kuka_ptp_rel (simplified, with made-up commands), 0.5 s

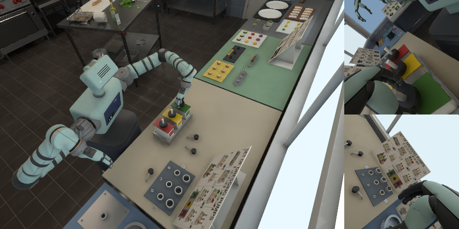R joints 136 125 -73 127 148 -117 75, 337 -376 300, 0 0 -100, 100 -1 0, 57, tips 12 5 104, 20 74 105, 5 74 105. L joints 98 72 -70 93 158 -89 -33, 511 169 144, 0 0 -100, 17 98 0, 42, tips 14 -11 105, 20 -66 105, 5 -65 105. Torso joints 168. Base. Camera 768 -604 1019, -25 59 -77, 95 31 -7

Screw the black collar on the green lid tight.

R: PTP_REL {A1 -0.01, A2 -0.01, A3 -0.07, A4 -0.02, A5 -0.07, A6 0.06, A7 -0.06}
R: GRIP(57.1)
L: PTP_REL {A1 -0.17, A2 -1.67, A3 0.41, A4 -2.27, A5 2.51, A6 -4.22, A7 -3.11}
L: GRIP(27.2)
